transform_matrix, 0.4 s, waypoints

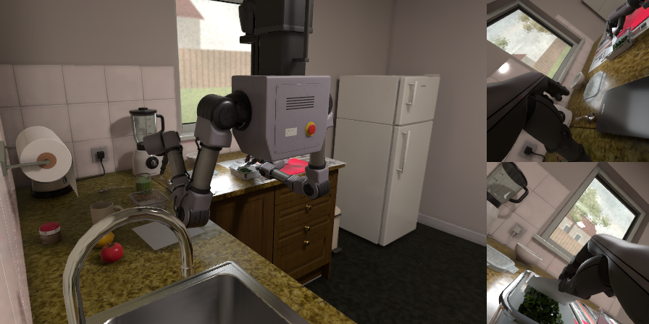R 571 -305 90, 79 -2 -62, 62 -1 79, 0, tips 15 39 125, 21 51 126, 5 48 126, -11 40 62, -27 38 57. L 498 195 184, 51 -12 -85, -53 74 -42, 96, tips 15 12 123, 26 -105 124, 5 -106 125, -16 -106 122, -40 -102 103. Base. Camera -782 747 570, 77 -58 -27, -60 -80 0
right matrix: 0.021 0.616 0.788 0.571 1.000 -0.013 -0.017 -0.305 0.000 0.788 -0.616 0.090; gripper: 0.000; thumb: 0.015 0.039 0.125; index: 0.021 0.051 0.126; middle: 0.005 0.048 0.126; ring: -0.011 0.040 0.062; little: -0.027 0.038 0.057
left matrix: -0.682 -0.527 0.508 0.498 -0.663 0.739 -0.124 0.195 -0.310 -0.421 -0.853 0.184; gripper: 0.096; thumb: 0.015 0.012 0.123; index: 0.026 -0.105 0.124; middle: 0.005 -0.106 0.125; ring: -0.016 -0.106 0.122; little: -0.040 -0.102 0.103
base: 0.000 0.000 0.000

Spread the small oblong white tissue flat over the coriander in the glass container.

right matrix: 0.030 0.655 0.755 0.565 1.000 -0.024 -0.019 -0.305 0.006 0.755 -0.656 0.085; thumb: 0.015 0.045 0.124; index: 0.020 0.047 0.124; middle: 0.005 0.047 0.125; ring: -0.011 0.040 0.063; little: -0.027 0.038 0.058
left matrix: -0.682 -0.526 0.508 0.498 -0.663 0.739 -0.124 0.195 -0.310 -0.421 -0.852 0.184
base: 0.000 0.000 -0.001
